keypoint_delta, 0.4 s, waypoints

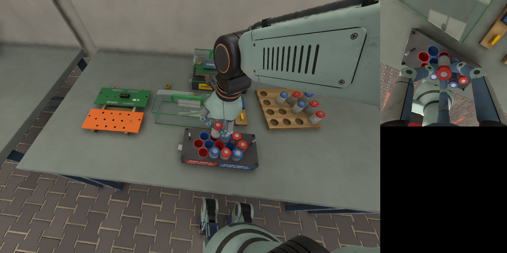R 90 422 254, 0 100 -1, 99 0 -11, 26, tips 0 -20 146, 18 11 146, -19 11 146. Base. Camera 1417, 0 86 51, 100 0 0

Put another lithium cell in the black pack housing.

R500514499515501500486501503t500515493i483489491m517489490 B500500500
